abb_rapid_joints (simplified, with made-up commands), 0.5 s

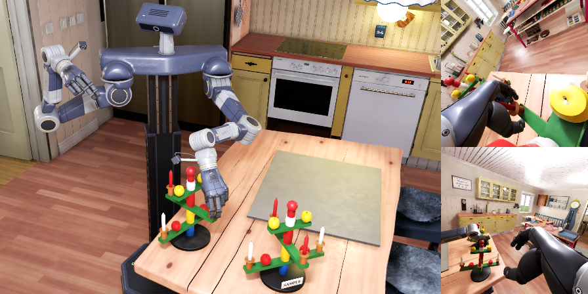R joints 89 75 -19 112 112 -91 32, 339 -304 472, 35 58 -74, 91 0 42, 46, tips 15 16 125, 23 77 126, 6 78 126, -10 40 66, -21 39 59. L joints 5 76 -65 57 33 -81 49, 672 37 169, 0 7 -100, -100 -8 -1, 45, tips 15 -17 124, 24 -76 125, 7 -77 125, -10 -40 66, -22 -39 60. Torso joints 695. Base. Camera 1879 -305 1063, -85 26 -46, 27 96 4
T_ROB_R: MoveAbsJ [88.9,74.9,-18.6,112.1,111.8,-90.7,32.3], v10, fine, tool0;
T_ROB_R: g_MoveTo 46.1;
T_ROB_R: Set_thumb [15.1,16.4,124.7];
T_ROB_R: Set_index [23.4,77.3,125.6];
T_ROB_R: Set_middle [6.2,77.7,125.7];
T_ROB_R: Set_ring [-9.8,40.3,65.9];
T_ROB_R: Set_little [-21.2,38.9,59.3];
T_ROB_L: MoveAbsJ [4.9,76.1,-65.1,57.2,33.2,-80.6,48.9], v10, fine, tool0;
T_ROB_L: g_MoveTo 45.0;
T_ROB_L: Set_thumb [14.8,-16.9,124.3];
T_ROB_L: Set_index [24.0,-76.4,125.4];
T_ROB_L: Set_middle [6.7,-77.3,124.8];
T_ROB_L: Set_ring [-10.2,-40.2,65.7];
T_ROB_L: Set_little [-21.7,-39.0,59.7];
Set_torso [695.0];
Set_base [0.0,0.0,0.0];

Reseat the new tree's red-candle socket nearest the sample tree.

T_ROB_R: g_MoveTo 46.2;
T_ROB_R: Set_thumb [15.2,16.2,124.7];
T_ROB_R: Set_middle [6.2,77.3,125.7];
T_ROB_R: Set_ring [-9.9,40.8,65.4];
T_ROB_R: Set_little [-21.0,39.6,58.5];
T_ROB_L: MoveAbsJ [5.0,76.0,-65.1,57.1,33.1,-80.5,48.8], v10, fine, tool0;
T_ROB_L: g_MoveTo 24.0;
T_ROB_L: Set_thumb [14.8,-28.9,124.3];
T_ROB_L: Set_index [24.0,-64.4,125.4];
T_ROB_L: Set_middle [6.7,-66.3,124.8];
T_ROB_L: Set_ring [-10.2,-40.2,65.4];
T_ROB_L: Set_little [-21.4,-39.0,59.7];
Set_base [0.1,0.0,0.0];
